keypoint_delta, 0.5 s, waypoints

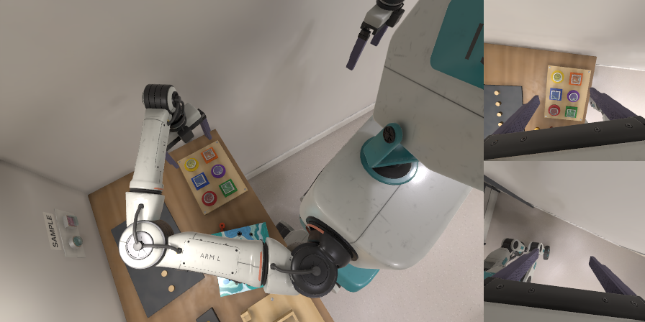R 360 612 634, 0 100 0, 70 0 71, 128. L -203 679 332, 1 100 0, 71 -1 70, 128. Base. Camera 835, -6 92 39, 100 6 0

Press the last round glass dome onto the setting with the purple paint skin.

R502500500 L490501503499500501499500501 B500500500
